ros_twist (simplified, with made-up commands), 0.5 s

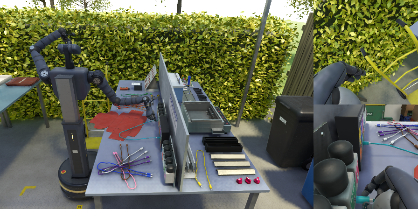R -56 -758 71, -15 -57 -81, -97 26 0, 0, tips 7 42 121, 16 62 125, 7 45 63, -10 43 56, -22 42 51. L 528 147 589, 0 0 -100, -100 0 0, 96, tips 15 12 123, 21 -106 124, 4 -106 125, -13 -107 122, -28 -104 102. Base. Camera -1731 -630 1081, 89 -7 -45, -6 -100 4

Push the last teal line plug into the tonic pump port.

right_twist: {linear: {x: 0.005, y: -0.006, z: 0.003}, angular: {x: 0.01, y: 0.00, z: -0.03}}
right_gripper: {position: 0.000}
right_thumb: {thumb_x: -0.009, thumb_y: 0.001, thumb_z: -0.002}
right_index: {index_x: 0.000, index_y: 0.000, index_z: 0.000}
right_middle: {middle_x: 0.000, middle_y: 0.000, middle_z: 0.000}
right_ring: {ring_x: 0.000, ring_y: 0.000, ring_z: 0.000}
right_little: {little_x: 0.000, little_y: 0.000, little_z: 0.000}
left_twist: {linear: {x: 0.000, y: 0.000, z: 0.000}, angular: {x: 0.00, y: 0.00, z: 0.00}}
left_gripper: {position: 0.096}
left_thumb: {thumb_x: 0.000, thumb_y: 0.000, thumb_z: 0.000}
left_index: {index_x: 0.000, index_y: 0.000, index_z: 0.000}
left_middle: {middle_x: 0.000, middle_y: 0.000, middle_z: 0.000}
left_ring: {ring_x: 0.000, ring_y: 0.000, ring_z: 0.000}
left_little: {little_x: 0.000, little_y: 0.000, little_z: 0.000}
cmd_vel: {linear: {x: 0.000, y: 0.000}, angular: {z: 0.000}}
